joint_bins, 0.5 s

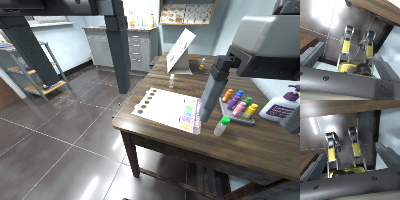R joints 106 31 -57 121 -53 115 -77, 258 -109 252, 0 0 -100, 0 -100 0, 110. L joints 150 42 -98 117 -35 99 -103, 246 134 299, 0 0 -100, 0 -100 0, 110. Torso joints 239. Base. Camera 126 15 374, 77 14 -63, 18 -98 0

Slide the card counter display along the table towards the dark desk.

127 129 128 128 127 128 127 255 127 128 127 128 127 128 127 255 128 140 128 133
